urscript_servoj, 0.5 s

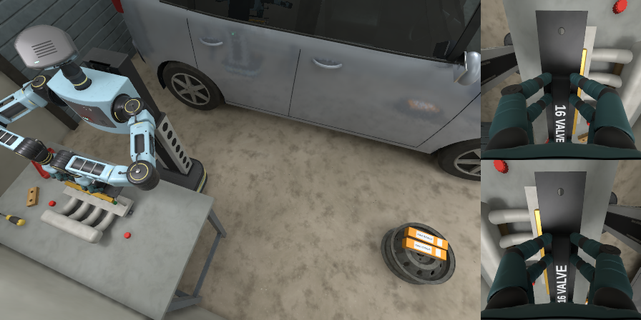R joints 84 41 -85 127 -92 93 87, 348 -93 1004, -1 0 -100, -100 2 1, 24, tips 18 -19 130, 19 20 131, -19 20 131, -19 -19 131. L joints 82 38 -83 125 -93 95 85, 351 82 1004, -1 0 -100, 100 -2 -1, 24, tips 19 20 130, 19 -20 131, -19 -20 131, -19 20 131. Torso joints 740. Base. Camera 501 870 1950, -42 -21 -88, -33 94 -6
servoj([1.4739, 0.7128, -1.4896, 2.2102, -1.6099, 1.6272, 1.5133]) # right
rq_move(201) # right
set_thumb([0.018, -0.019, 0.130]) # right
set_index([0.019, 0.020, 0.131]) # right
set_middle([-0.019, 0.020, 0.131]) # right
set_ring([-0.019, -0.019, 0.131]) # right
servoj([1.4379, 0.6643, -1.4543, 2.1791, -1.6312, 1.6594, 1.4872]) # left
rq_move(201) # left
set_thumb([0.019, 0.020, 0.130]) # left
set_index([0.019, -0.020, 0.131]) # left
set_middle([-0.019, -0.020, 0.131]) # left
set_ring([-0.019, 0.020, 0.131]) # left
set_torso([0.740])
set_base([0.000, 0.000, 0.0000])

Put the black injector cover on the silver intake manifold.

servoj([1.4696, 0.6936, -1.5199, 2.1020, -1.6444, 1.5968, 1.4246]) # right
rq_move(235) # right
set_thumb([0.018, -0.001, 0.122]) # right
set_index([0.019, -0.010, 0.116]) # right
set_middle([-0.019, -0.010, 0.116]) # right
set_ring([-0.019, 0.010, 0.115]) # right
servoj([1.4216, 0.6440, -1.4692, 2.0718, -1.6714, 1.6361, 1.4016]) # left
rq_move(235) # left
set_thumb([0.019, 0.001, 0.123]) # left
set_index([0.019, 0.010, 0.116]) # left
set_middle([-0.019, 0.010, 0.116]) # left
set_ring([-0.019, -0.009, 0.116]) # left
set_torso([0.742])
